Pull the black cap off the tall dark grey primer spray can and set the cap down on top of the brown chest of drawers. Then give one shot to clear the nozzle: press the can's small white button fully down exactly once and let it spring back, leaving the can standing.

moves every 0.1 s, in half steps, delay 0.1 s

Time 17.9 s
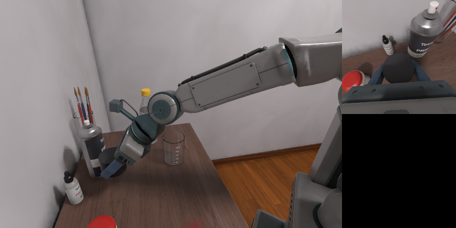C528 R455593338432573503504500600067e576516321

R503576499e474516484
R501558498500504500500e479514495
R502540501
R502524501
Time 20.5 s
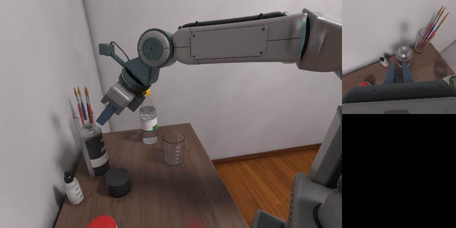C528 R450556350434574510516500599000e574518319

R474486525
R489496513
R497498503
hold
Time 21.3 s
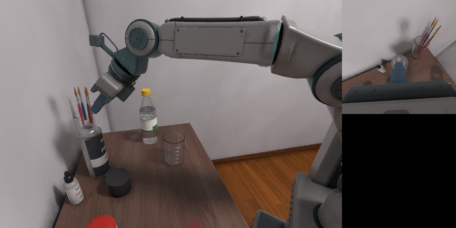C528 R443555354433574511516500599000e565523322

R455528507
R473532505
R487536502
R496534501
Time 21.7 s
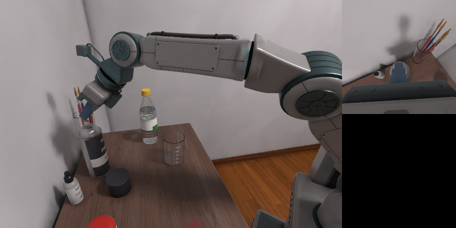C528 R436561356433574511516500599000e559529323

R500538500
R496546499
R498550499
R496552499
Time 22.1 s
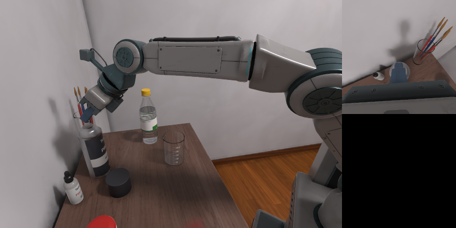C528 R436562356430571511516500599000e561527322

hold
hold
R498530499
R498508499
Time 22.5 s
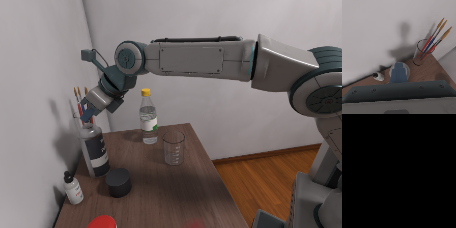C528 R436562355430571511516500599000e561527322

R501478498500500489500
R511448498
R536424494
R567420492500500500540
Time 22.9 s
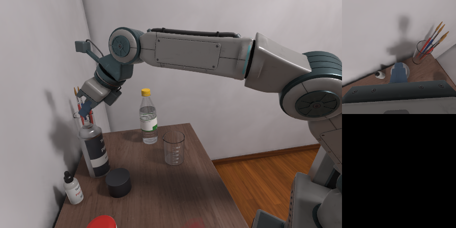C528 R439553355433574511516500599000e561527323

R585430488500500500540
R588442487500500500540
R572456489501500498540
R551470493499500497540
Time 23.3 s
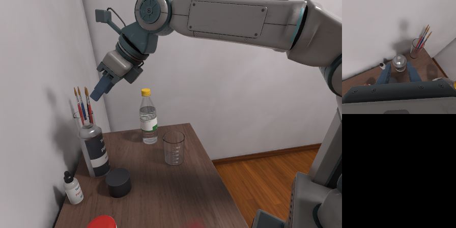C528 R455541352433573511516500599068e577516320

R525488496499500497540
R509496499500502500530
hold
R498500499500500500500
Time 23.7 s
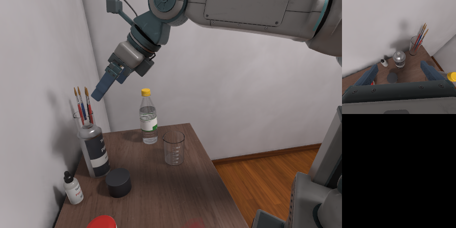C528 R458539352434574511517500599110e580514320

hold
hold
hold
hold
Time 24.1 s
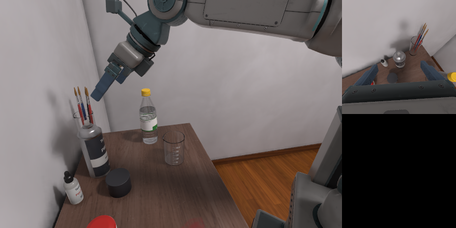C528 R458539352434574511516500599110e580514320

hold
hold
hold
hold
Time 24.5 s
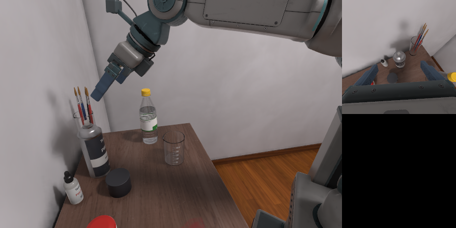C528 R458539352434574511516500599110e580514320

hold
hold
hold
hold
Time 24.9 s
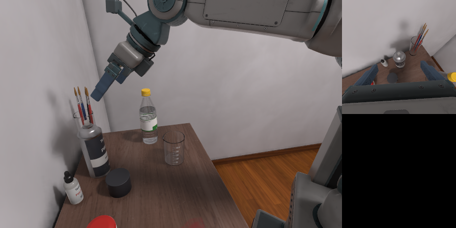C528 R458539352434574511516500599110e580514320

done
